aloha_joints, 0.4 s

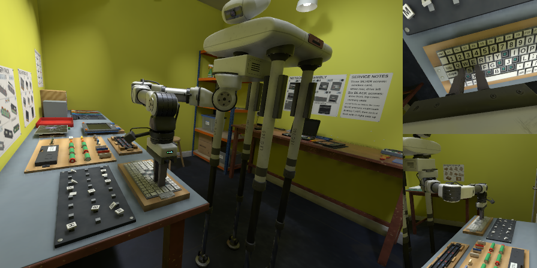R joints 43 90 -95 128 -93 88 -94, 591 131 28, 1 -3 -100, -1 -100 3, 24. Torso joints 605. Base. Camera 803 602 284, -59 -78 -21, -81 59 8
[0.743, 1.578, -1.654, 2.240, -1.624, 1.531, -1.632, 0.22, 0.605, 0.000, 0.000, 0.000]

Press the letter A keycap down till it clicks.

[0.671, 1.585, -1.614, 2.087, -1.588, 1.559, -1.759, 0.21, 0.608, 0.000, 0.000, 0.000]
